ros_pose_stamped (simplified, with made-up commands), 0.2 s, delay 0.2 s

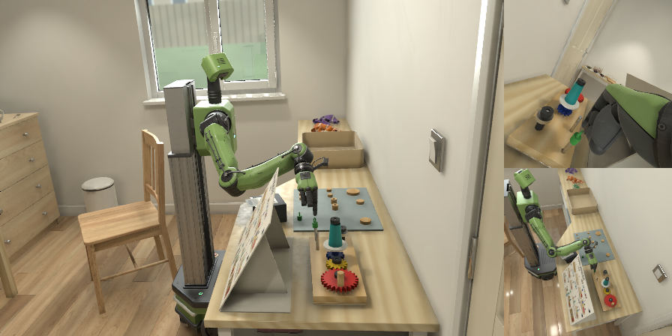R 478 -664 133, 10 -33 -94, 1 -94 33, 0, tips 21 44 80, 17 48 125, 6 44 74, -10 40 66. Base. Camera 442 -1955 737, -12 94 -32, 99 10 -6
pose: {position: {x: 0.4777, y: -0.6639, z: 0.1331}, orientation: {x: 0.984, y: 0.015, z: 0.048, w: 0.169}}
gripper: {position: 0.0000}
thumb: {thumb_x: 0.0212, thumb_y: 0.0444, thumb_z: 0.0804}
index: {index_x: 0.0171, index_y: 0.0480, index_z: 0.1246}
middle: {middle_x: 0.0059, middle_y: 0.0439, middle_z: 0.0742}
ring: {ring_x: -0.0101, ring_y: 0.0401, ring_z: 0.0662}
base: {forward: 0.0000, left: 0.0000, turn_left: 0.000}

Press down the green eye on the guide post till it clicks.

pose: {position: {x: 0.4766, y: -0.6625, z: 0.1222}, orientation: {x: 0.984, y: 0.013, z: 0.048, w: 0.169}}
thumb: {thumb_x: 0.0209, thumb_y: 0.0443, thumb_z: 0.0806}
index: {index_x: 0.0167, index_y: 0.0478, index_z: 0.1246}
ring: {ring_x: -0.0100, ring_y: 0.0402, ring_z: 0.0667}
